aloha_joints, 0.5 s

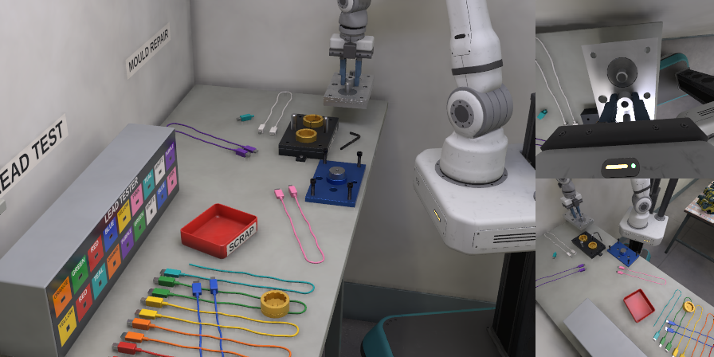R joints 60 14 119 0 47 49, 274 -371 104, 0 1 -100, -94 34 0, 26. Torso joints 427. Camera 700 1520 881, -9 -87 -49, -99 11 -1
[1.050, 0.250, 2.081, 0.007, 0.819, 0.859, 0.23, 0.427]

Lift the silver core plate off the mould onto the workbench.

[1.123, 0.343, 2.088, 0.004, 0.717, 0.790, 0.14, 0.427]
